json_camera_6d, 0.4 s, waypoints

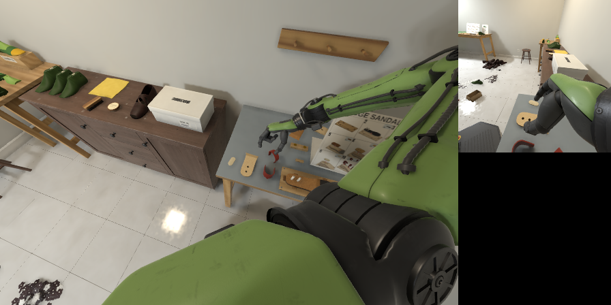R 160 -18 622, -26 82 51, -89 -41 21, 34, tips 15 13 124, 15 81 125, 6 44 75, -10 40 66. Base. Head -22 58. Camera 701, 0 -53 -85
{"arm": {"position": [0.160, -0.018, 0.622], "rotation": [-0.381, 0.403, -0.832, -0.887, -0.412, 0.206], "gripper": 0.034, "thumb": [0.015, 0.013, 0.124], "index": [0.015, 0.081, 0.125], "middle": [0.006, 0.044, 0.075], "ring": [-0.010, 0.040, 0.066]}, "base": [0.000, 0.000, 0.000], "head": [-0.385, 1.012]}

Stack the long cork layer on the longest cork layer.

{"arm": {"position": [0.161, -0.017, 0.622], "rotation": [-0.382, 0.404, -0.831, -0.887, -0.413, 0.207], "gripper": 0.035, "thumb": [0.015, 0.013, 0.124], "index": [0.015, 0.081, 0.125], "middle": [0.006, 0.044, 0.075], "ring": [-0.010, 0.040, 0.066]}, "base": [0.000, 0.000, 0.151], "head": [-0.386, 1.006]}
